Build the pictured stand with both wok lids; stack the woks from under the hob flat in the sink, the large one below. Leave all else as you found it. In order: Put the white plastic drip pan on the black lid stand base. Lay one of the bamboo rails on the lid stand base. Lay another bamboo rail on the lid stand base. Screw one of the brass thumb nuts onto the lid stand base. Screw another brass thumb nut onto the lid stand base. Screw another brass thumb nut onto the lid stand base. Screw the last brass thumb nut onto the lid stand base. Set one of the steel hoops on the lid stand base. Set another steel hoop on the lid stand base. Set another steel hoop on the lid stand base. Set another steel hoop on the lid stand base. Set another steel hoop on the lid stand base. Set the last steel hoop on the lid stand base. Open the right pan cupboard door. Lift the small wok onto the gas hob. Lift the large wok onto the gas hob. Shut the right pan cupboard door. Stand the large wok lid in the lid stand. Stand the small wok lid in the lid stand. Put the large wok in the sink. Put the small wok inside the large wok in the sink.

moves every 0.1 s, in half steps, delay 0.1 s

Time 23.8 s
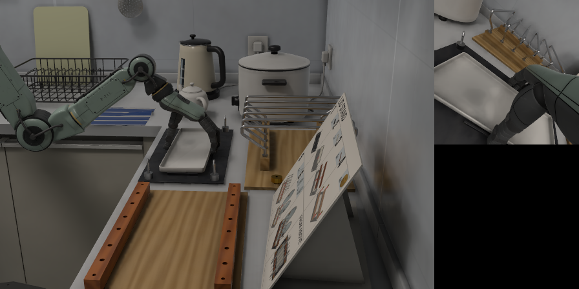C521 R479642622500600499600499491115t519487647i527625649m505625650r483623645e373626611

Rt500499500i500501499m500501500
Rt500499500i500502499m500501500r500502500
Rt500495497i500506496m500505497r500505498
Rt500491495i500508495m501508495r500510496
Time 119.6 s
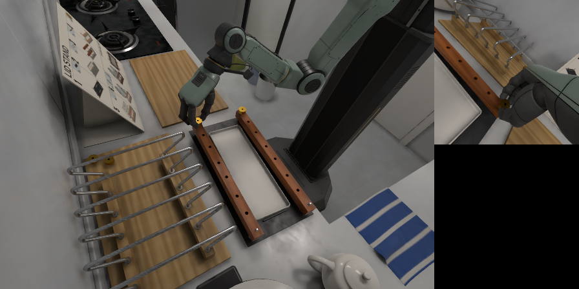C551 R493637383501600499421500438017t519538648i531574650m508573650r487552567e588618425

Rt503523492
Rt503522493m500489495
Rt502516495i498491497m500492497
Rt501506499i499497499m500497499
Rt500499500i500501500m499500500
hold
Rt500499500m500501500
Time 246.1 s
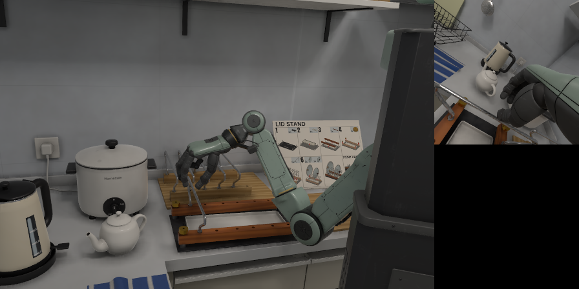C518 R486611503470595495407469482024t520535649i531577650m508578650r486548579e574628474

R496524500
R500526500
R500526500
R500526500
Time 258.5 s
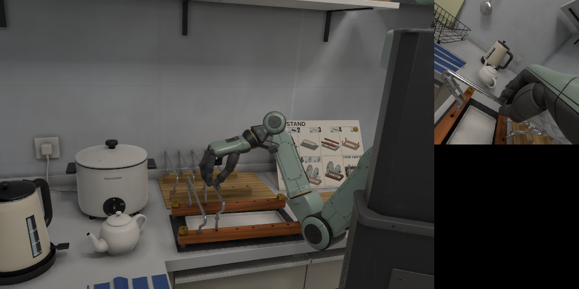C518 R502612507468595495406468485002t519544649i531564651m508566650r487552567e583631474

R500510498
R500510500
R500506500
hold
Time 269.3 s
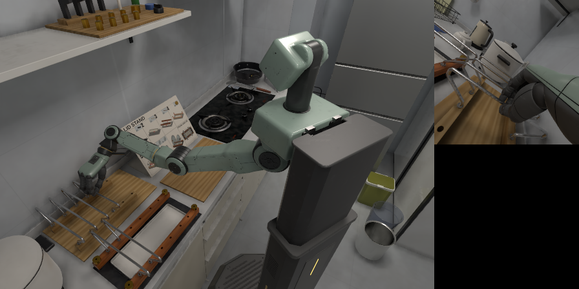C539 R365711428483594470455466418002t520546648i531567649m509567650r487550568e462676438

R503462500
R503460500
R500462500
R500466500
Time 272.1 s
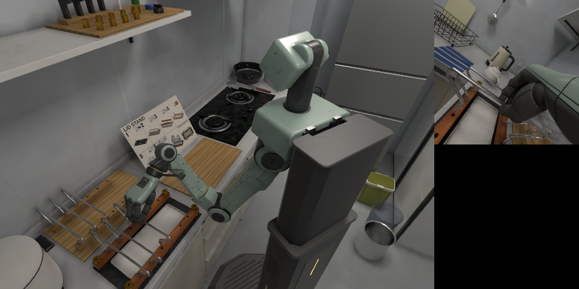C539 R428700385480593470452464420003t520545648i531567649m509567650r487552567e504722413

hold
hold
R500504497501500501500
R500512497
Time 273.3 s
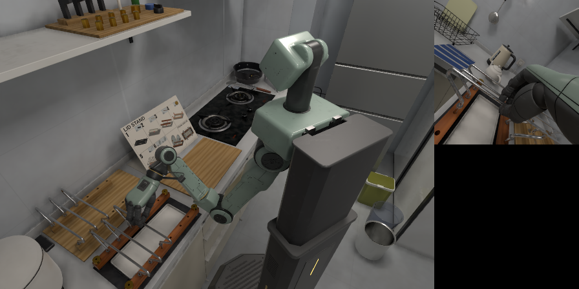C539 R428704385480593471452464420003t520545648i531567649m509567650r487552567e506723412

R500538500m499488494
R500526500t502516494i498492497m499494498
R501516501
Rt499493503i500501501m500502502r500496513
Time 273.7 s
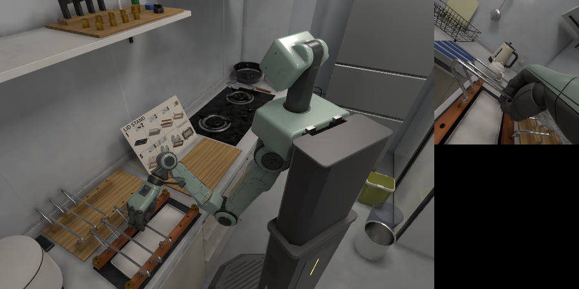C539 R428711385480593471452465420000t520554646i530564649m508562647r487552567e511725411

Rt499496503i500499501m501500502
Ri500498501
Rt500502500i500498500m500499500r500500502
Rt501514495i499493497m499493497r500501497
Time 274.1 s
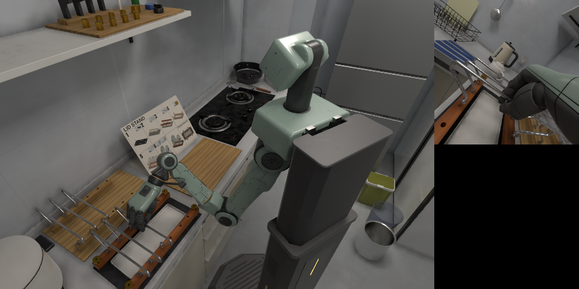C539 R428711385480593471452464420000t520549649i531564650m508562650r487548580e511725411

Rt501515495i498492497r500500496
Rt500506498i499497499m500497499r500500496
Rt500502500i499499500m500499500
Rt500497500i500503500m500504500r500500501
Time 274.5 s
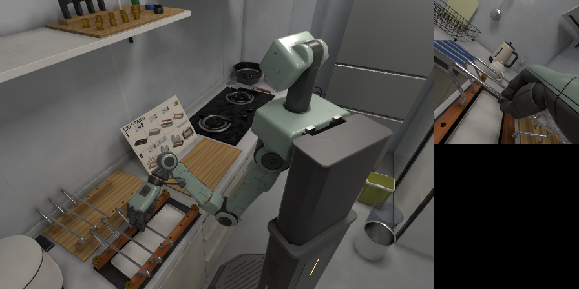C539 R428711385480593471452465420000t520551648i530563650m508561649r487548575e511725411

Rt500489500i501509500m500512500r500500503
Rt499485500i502515501m500516501r500500505
Rt499486500i500512500r500500503
Rm500506500
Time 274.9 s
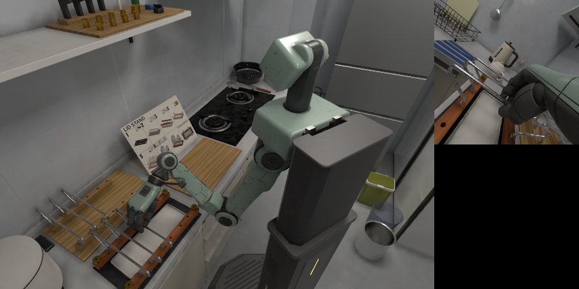C539 R428711385480593471452464420016t519540648i532574650m508574650r487548579e511725411

Rt500497500
hold
hold
hold
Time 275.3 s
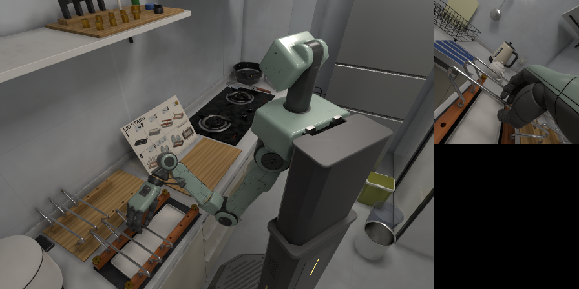C539 R428711385480593471452464420024t519534648i531578650m508577650r487548579e511725411

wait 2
R500492500
R503470503
R501452501
R491450486
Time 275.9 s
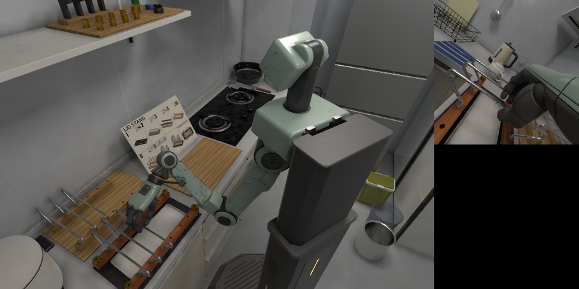C539 R428708385480593471452464420024t519534648i531578650m508578650r487548579e510725411

R482460473
R486488477
R493512487
R499524496
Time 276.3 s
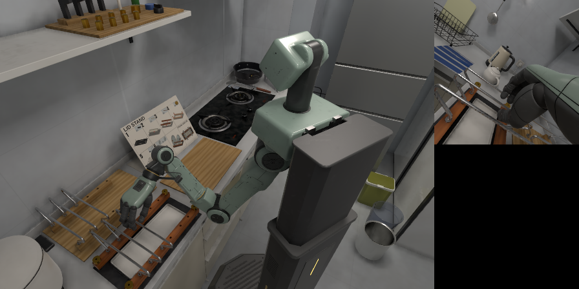C539 R426701381480594471452465420024t519534648i531578650m508578650r487548579e503722411

R500526500
R500526500
R500522500
R500516500t500495501
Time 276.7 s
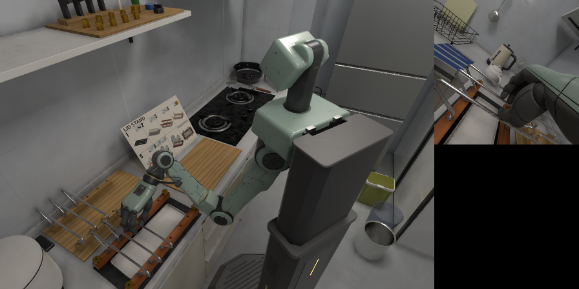C539 R425705380480593471452464420020t520539647i531578650m508578650r487548579e506723410

Rt500492502
Rt500490503
Rt500489503
R499498504t500488503
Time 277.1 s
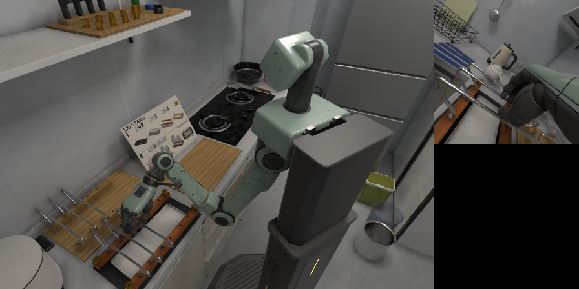C539 R425707380480593471452465420018t520540647i531578650m508578650r487548579e507724410

R492476508t500488502
R479462518499500501500t499487502
R449470537494498503500t499492501
R424490548493498504500t500503499
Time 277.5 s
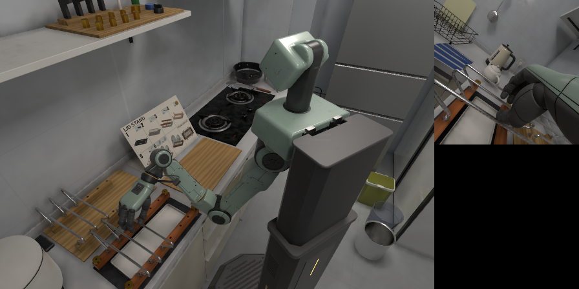C539 R423702382479593470452464420029t520530650i531578650m508578650r487548579e503722411

R412498551493498504500t500506499
R411498552493498504500t500506499
R412498554493500504500
R414498555493500504500t500502500
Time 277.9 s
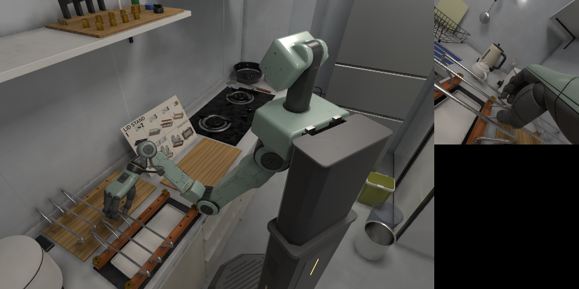C539 R405701393478591465455458421026t519533649i531578650m508578650r487548579e491714418

R412498554494500506500
R414498552494500506500
R419498550494500506500
R425498547494500506500
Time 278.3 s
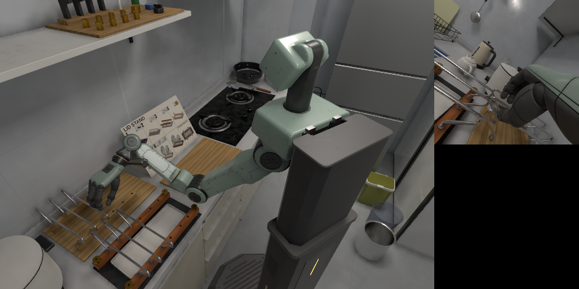C539 R385701404477588459457453423024t520534649i531578650m508578650r487548579e479703426

R434498541496500504500
R443498534496500504500
R446498531496500504500
R452506528
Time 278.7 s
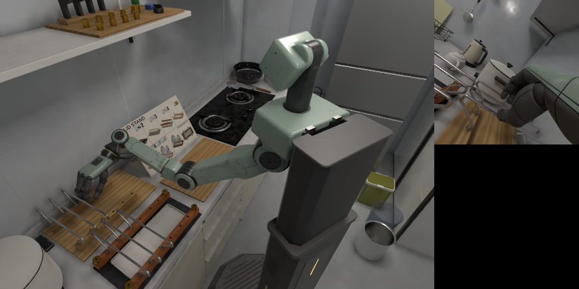C539 R371700413475586455459448425024t520535649i531578650m508578650r487548579e470690432

R459520524499500501500
R466530520499500501500
R479522513
R492508506
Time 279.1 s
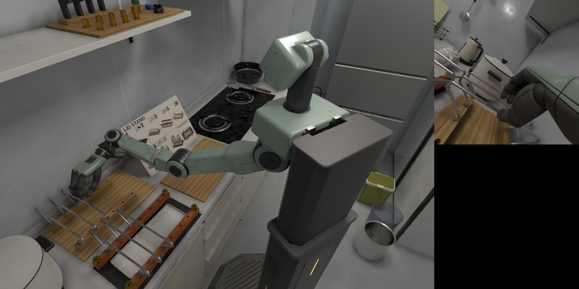C539 R361704418475584452460446426024t520535649i531578650m508578650r487548579e462676436

hold
hold
R499514493
R494528486499500501500
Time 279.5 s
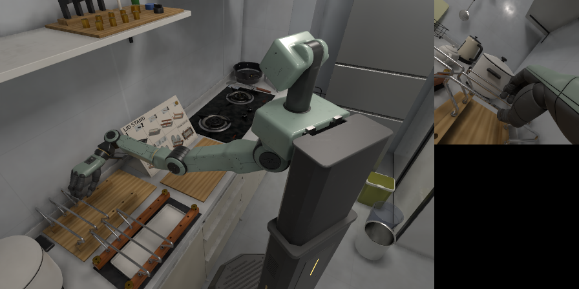C539 R360705419474584453460446426024t520535649i531578650m508578650r487548579e462675437

R491530483
R493522487
R496512493
hold
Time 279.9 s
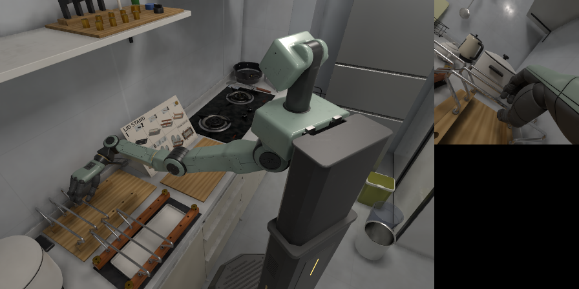C539 R359711416474584452460445426024t520535649i531578650m508578650r487548579e461674435

hold
hold
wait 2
Rt500504500i500497500m500497500
Rt500506500i500496500m500495500
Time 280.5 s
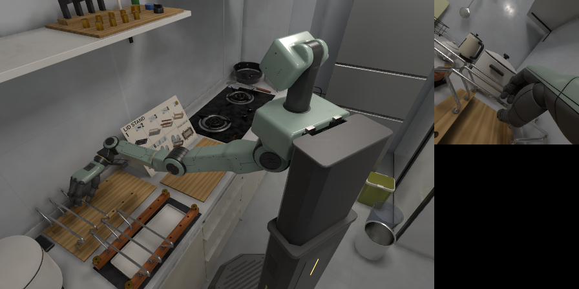C539 R358711415474584452460446426024t520535649i531578650m508577650r487548579e461674435

Ri500496500
Rt500506500i500496500m500495500
Rt500505500i500496500m500495500
Rt500505500i500495500m500495500
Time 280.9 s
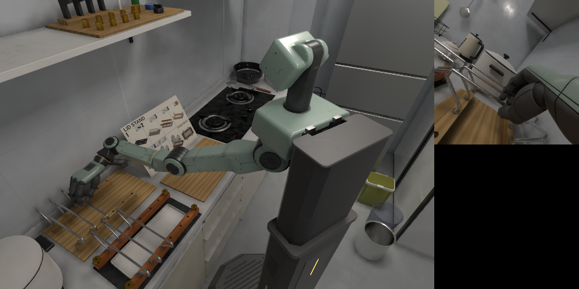C539 R358711415474584452460446426012t520542649i531573650m508571650r487548579e461674435

Rt500505500i500495500m500495500
Rt500501499i500495500m500498500
Ri500497500m500500499
Rt501511496i499496498m500495497r500500499
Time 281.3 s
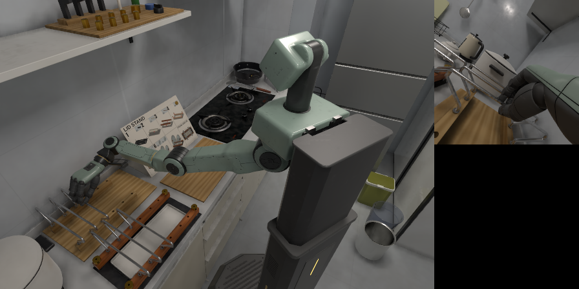C539 R358711415474584452460445426006t520543649i531568650m508568650r487548579e461674435

Rt502522493i498493497m499491496r500500496
Rt503528490i498490496m499488495
Ri498489496r500500496
Ri498488495r500500497
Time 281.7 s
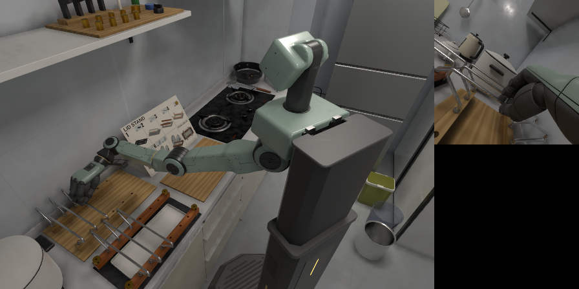C539 R358711415474584452460446426002t520547649i530568650m508568650r487548576e461674435

Rt502524490m499488494r500500497
Rr500500497
Rr500501497
hold
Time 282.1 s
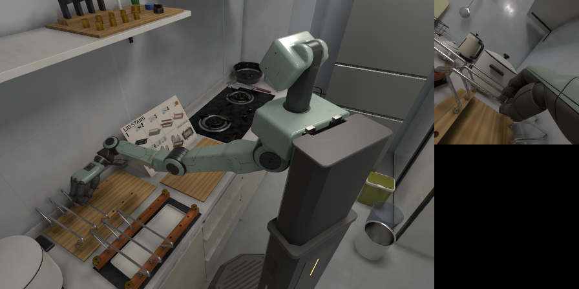C539 R358711415474584452460446426002t520546649i530568650m508568650r487549572e461674435

Rr500501497
hold
R500490500
R500476500r500502499
R503466500
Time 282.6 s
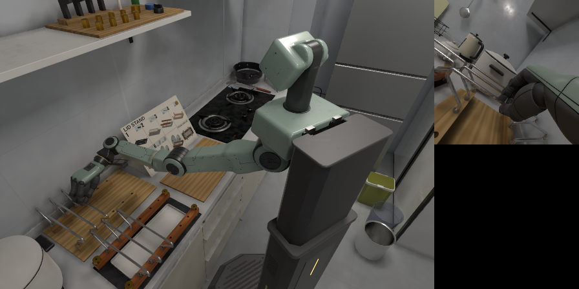C539 R358711415474584452460446426002t520546649i530568650m508568650r487550569e461674435

R503462500
R501462501
R500462500
R500472500
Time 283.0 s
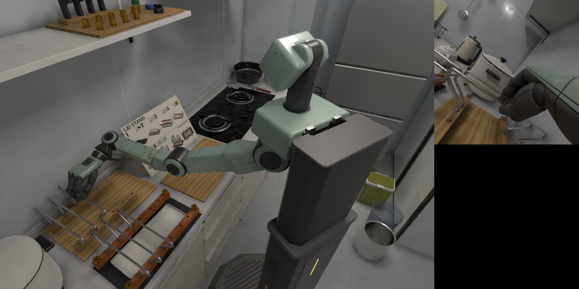C539 R358703415474584452460446426002t520546649i530568650m508568650r487552568e461675435

R501486499
hold
hold
hold
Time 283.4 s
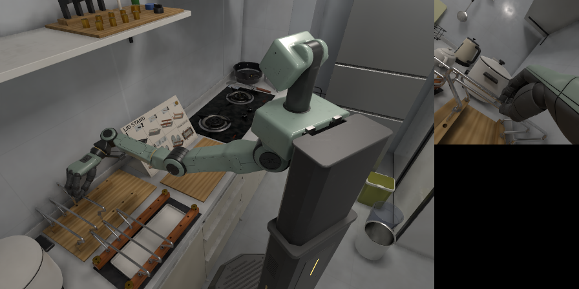C539 R359700415474584452460446426002t520546649i530568650m508568650r487552568e461674435

hold
R504464501t502523491i498489496r499500499
R510430499t502521492i498490496m499489495
R524422496501502501500t502520493i498491497m499490496
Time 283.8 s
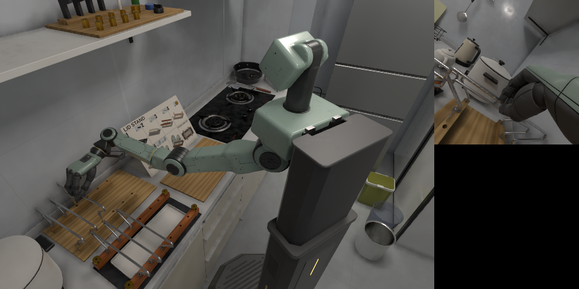C539 R359697415474584452460445426002t520546649i530568650m508567650r487552568e461674435

R538430490t502519493m499491496
R548442489t502518494i499492497
R559458486
R568472486t501517494m499492496
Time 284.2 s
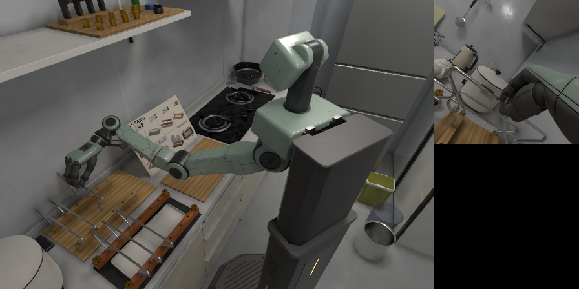C539 R366681414472584454459446426003t520546649i530568650m508567650r486552567e464680434

R576482483
R585492483497500500500
R593500480
R599502477500500500500
